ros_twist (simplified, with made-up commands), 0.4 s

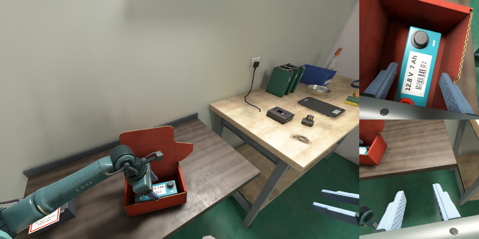R 360 -309 230, 53 53 -66, 71 -70 1, 45. L 408 159 69, 15 -34 -93, -92 -39 0, 70. Base. Head 10 36. Camera 116 15 616, 80 14 -59, 17 -99 0

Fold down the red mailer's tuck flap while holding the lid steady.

right_twist: {linear: {x: 0.000, y: 0.000, z: 0.000}, angular: {x: 0.00, y: 0.00, z: 0.00}}
right_gripper: {position: 0.045}
left_twist: {linear: {x: -0.056, y: -0.003, z: 0.164}, angular: {x: 0.00, y: 0.00, z: 0.00}}
left_gripper: {position: 0.070}
cmd_vel: {linear: {x: 0.000, y: 0.000}, angular: {z: 0.000}}
head: {pan: 0.00, tilt: 0.00}
